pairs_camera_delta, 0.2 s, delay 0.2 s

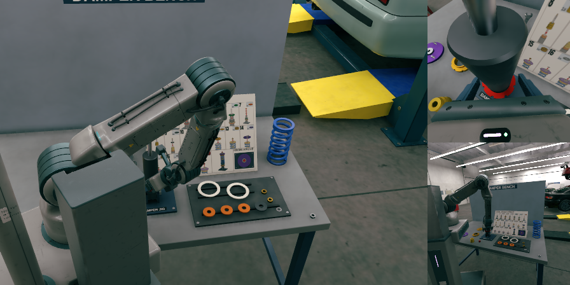R -210 135 1364, -57 25 78, 66 -43 62, 87. Base. Camera 1053, 6 -79 -62

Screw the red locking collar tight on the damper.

position x=+0 y=-2 z=+1 rotation rx=+0.6 ry=-6.6 rz=-4.6 | base forward=+0 left=+0 turn_left=+0.0
